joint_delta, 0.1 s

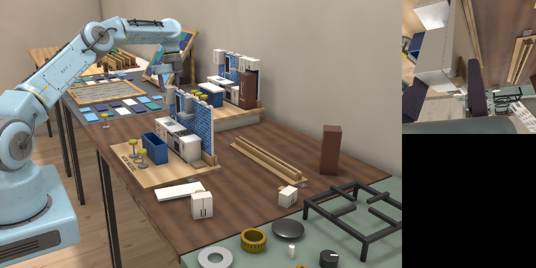R joints -43 62 -37 42 -15 108 76, 644 318 201, -2 -25 -97, 100 0 -3, 48. Torso joints 583. Base. Camera 88 -906 568, 44 82 -38, 88 -48 -2

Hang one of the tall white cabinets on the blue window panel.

R500500500500500500500508 B500500500
